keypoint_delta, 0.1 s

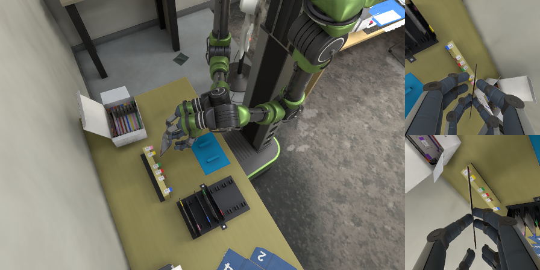R -119 930 486, -57 72 -41, 82 52 -23, 0, tips 0 -7 145, 12 8 146, -12 7 147. L -104 890 426, -57 80 -20, -82 -52 24, 12, tips 0 15 145, 12 -14 146, -12 -14 146. Base. Camera 1963, 0 89 46, 100 0 0

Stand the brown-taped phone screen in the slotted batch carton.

R482498530504504499504503499t500516491i500488494m500486493 L510495502500498490507498480t500500500i500500500m500500500 B500500500
